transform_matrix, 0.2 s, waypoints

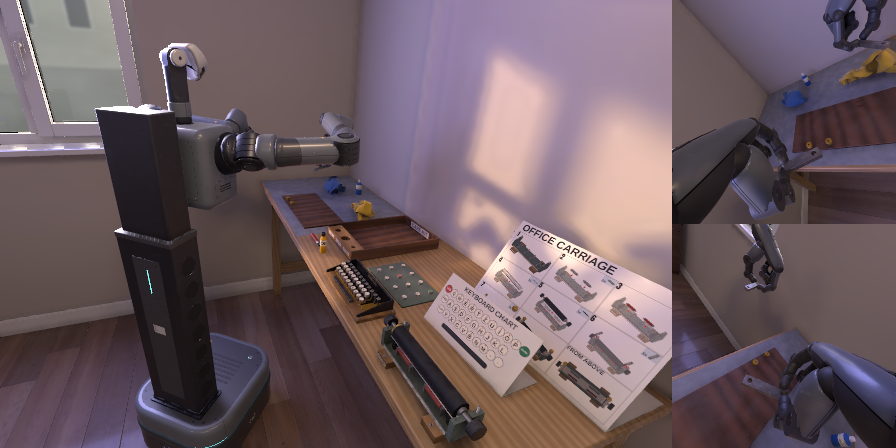R 578 -266 233, 0 -1 -100, 49 87 -1, 0, tips 17 33 108, 25 55 109, 6 45 63, -14 43 57. L 524 22 231, 0 1 -100, -96 28 0, 0, tips 18 -34 107, 25 -56 109, 6 -45 64, -14 -43 57. Base. Camera -821 -812 630, 87 29 -41, 34 -94 5
right matrix: -0.874 0.487 -0.001 0.578 0.487 0.874 -0.007 -0.266 -0.003 -0.007 -1.000 0.233; gripper: 0.000; thumb: 0.017 0.033 0.108; index: 0.025 0.055 0.109; middle: 0.006 0.045 0.063; ring: -0.014 0.043 0.057
left matrix: -0.284 -0.959 0.003 0.524 -0.959 0.284 0.006 0.022 -0.007 -0.002 -1.000 0.231; gripper: 0.000; thumb: 0.018 -0.034 0.107; index: 0.025 -0.056 0.109; middle: 0.006 -0.045 0.064; ring: -0.014 -0.043 0.057
base: 0.000 0.000 0.000

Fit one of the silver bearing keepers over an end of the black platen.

right matrix: -0.874 0.486 -0.001 0.578 0.486 0.874 -0.008 -0.266 -0.003 -0.007 -1.000 0.233; thumb: 0.019 0.045 0.102; index: 0.024 0.044 0.101; ring: -0.013 0.043 0.057
left matrix: -0.284 -0.959 0.003 0.523 -0.959 0.284 0.005 0.022 -0.006 -0.002 -1.000 0.231; thumb: 0.021 -0.045 0.102; index: 0.024 -0.044 0.100; ring: -0.013 -0.043 0.057
base: -0.015 0.000 0.026
